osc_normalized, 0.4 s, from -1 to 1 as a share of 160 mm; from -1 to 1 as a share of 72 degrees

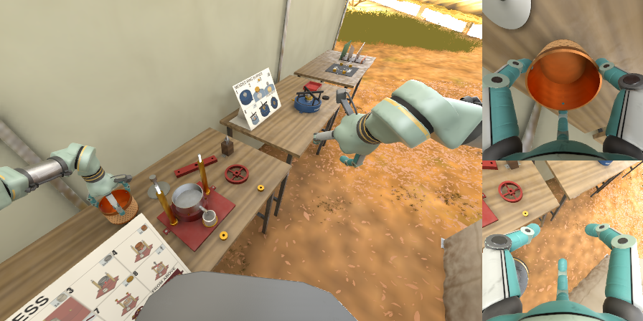R 530 -203 420, 67 1 -74, 0 -100 -2, 80, tips 0 -48 147, 41 24 147, -41 24 147. L 478 538 106, 0 0 -100, -66 -75 0, 106, tips 0 62 147, 52 -29 147, -53 -30 147. Base. Head 6 44. Camera 109 11 737, 72 7 -70, 10 -100 0

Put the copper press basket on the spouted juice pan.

[0.001, -0.003, -0.001, 0.000, 0.000, 0.000, -0.12, 0.000, 0.000, 0.000, 0.000, 0.000, 0.000, 0.000, 0.000, 0.000, 0.231, -0.403, 0.358, -0.001, 0.001, -0.126, -0.28, 0.000, 0.000, 0.000, 0.000, 0.000, 0.000, 0.000, 0.000, 0.000, 0.000, 0.000, 0.000, 0.000, 0.000]
